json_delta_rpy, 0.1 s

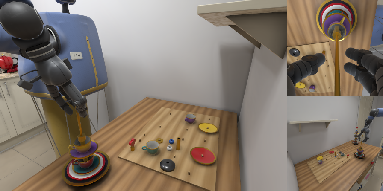R 531 -354 266, 3 33 -94, -99 12 1, 36, tips 0 -30 177, 15 28 178, -15 28 178. Base. Camera 954 -623 475, -50 79 -35, 85 53 -1

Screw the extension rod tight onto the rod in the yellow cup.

{"arm": {"position": {"x": 0.9, "y": 0.2, "z": -6.6}, "rotation": {"roll": 0.2, "pitch": -0.4, "yaw": 8.5}, "grip": 0.24}}
